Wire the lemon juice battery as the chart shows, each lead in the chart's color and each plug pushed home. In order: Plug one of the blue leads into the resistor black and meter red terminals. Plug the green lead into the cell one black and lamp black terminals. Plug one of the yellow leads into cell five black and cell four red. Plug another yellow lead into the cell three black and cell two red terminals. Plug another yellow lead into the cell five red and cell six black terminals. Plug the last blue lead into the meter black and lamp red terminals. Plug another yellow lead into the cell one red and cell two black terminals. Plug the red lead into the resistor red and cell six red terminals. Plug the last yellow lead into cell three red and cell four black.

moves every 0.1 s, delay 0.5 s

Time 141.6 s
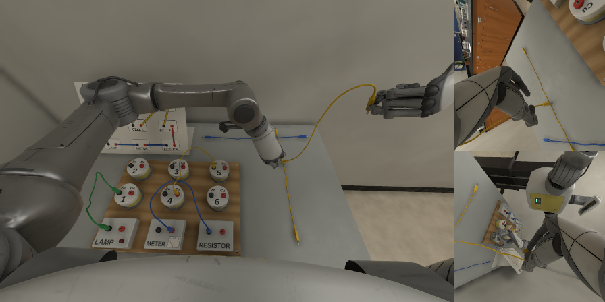C554 R584561331433553551439500421000t518540622i519561623m507547571r489545564e650519245 L540616335544574550464464586012t516469622i518429624m506453580r489457571e427566338

Rt499503498
Rt499503498
Rt499503498
R497499499t499504499 L497499500
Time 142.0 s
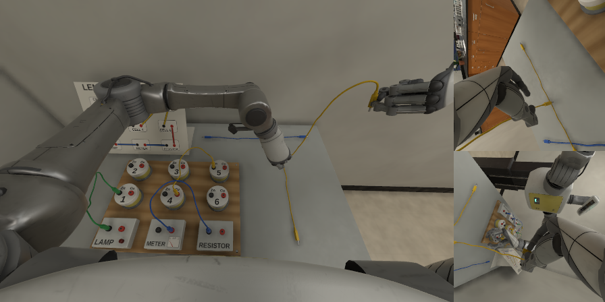C554 R584560331433553551439500420000t518540622i519561623m507547572r489545564e650519245 L544618336542575551465462585012t516469622i518429624m506453580r489457571e433566338

Rt499504499
Rt499504499
Rt499503499
Rt499503499
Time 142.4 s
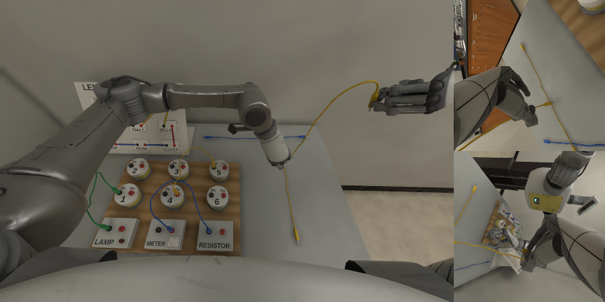C554 R584560331433553551439500420000t518540622i519561623m507547572r489545564e650519245 L544618336542575551465461585012t516469622i518429624m506453580r489457571e433566338

Rt499504499 L499500499
Rt499504498 L501506500500500497500
Rt499504498 L504514502501502494500
Rt499503498 L508524504502504490500
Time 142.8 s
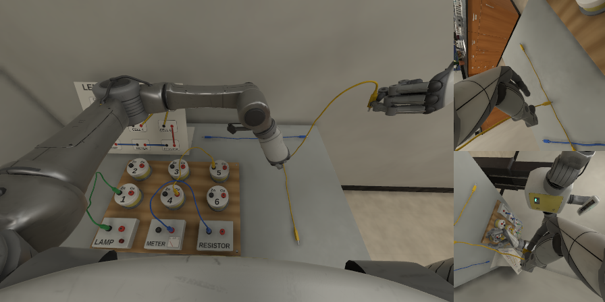C554 R584560331433553551439500420000t518540622i519561623m507547572r489545564e650519245 L544618336542575551465461585012t516469622i518429624m506453580r489457571e432566338

Rt499503499 L511533506502505486500
Rt499503499 L512538507502505485500
Rt499504499 L512538508502505485500
Rt499504499 L514534508502504488500
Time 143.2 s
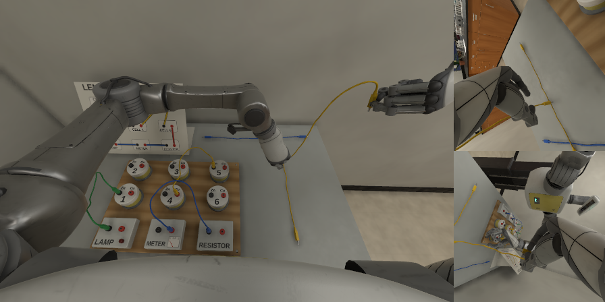C554 R584560331433553551439500420000t518540622i519561623m507547572r489545564e650519245 L544619336543574551464462585012t516469622i518429624m506453580r489457571e432567338

R499499498t499504499 L514528508502502491500
Rt499503499 L514520508
Rt499503498 L513514508
Rt499503498 L510508506
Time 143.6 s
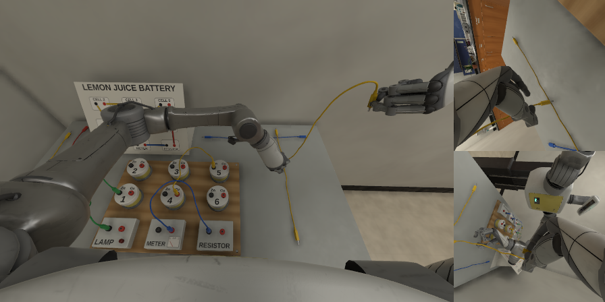C554 R584560331433553551439500420000t518540622i519561623m507547572r489545564e650519245 L549632339559564549464467587012t516469622i518429624m506453580r489457571e429584332

Rt499503499 L507504504
Rt499504499
Rt499504499 L500500499
Rt499504499 Lt500499500i500501500
